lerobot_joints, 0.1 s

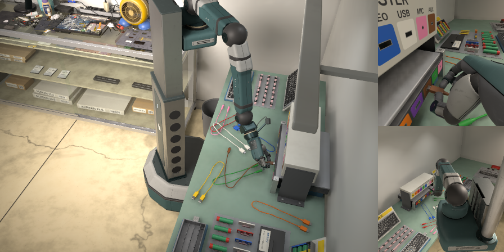R joints 83 83 81 -36 55, 174 -652 52, 54 -37 -75, -56 -83 0, 3, tips 18 34 106, 19 57 108, 7 46 62. Torso joints 858. Base. Camera -495 -1496 1255, 24 68 -69, 95 -32 0
{"j1.pos": 83.2, "j2.pos": 82.7, "j3.pos": 80.7, "j4.pos": -36.4, "j5.pos": 55.2, "grip.pos": 3, "thumb_x.pos": 17.7, "thumb_y.pos": 33.8, "thumb_z.pos": 106.2, "index_x.pos": 18.5, "index_y.pos": 57.4, "index_z.pos": 107.5, "middle_x.pos": 7.0, "middle_y.pos": 45.6, "middle_z.pos": 62.0, "t1.pos": 858.4, "forward.pos": 0.0, "left.pos": 0.0, "turn_left.pos": 0.0}

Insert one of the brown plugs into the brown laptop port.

{"j1.pos": 83.2, "j2.pos": 82.5, "j3.pos": 80.7, "j4.pos": -36.3, "j5.pos": 55.2, "grip.pos": 0, "thumb_x.pos": 19.7, "thumb_y.pos": 49.8, "thumb_z.pos": 97.2, "index_x.pos": 21.5, "index_y.pos": 42.4, "index_z.pos": 97.5, "middle_x.pos": 7.0, "middle_y.pos": 45.6, "middle_z.pos": 62.0, "t1.pos": 858.4, "forward.pos": 0.0, "left.pos": 0.0, "turn_left.pos": 0.0}
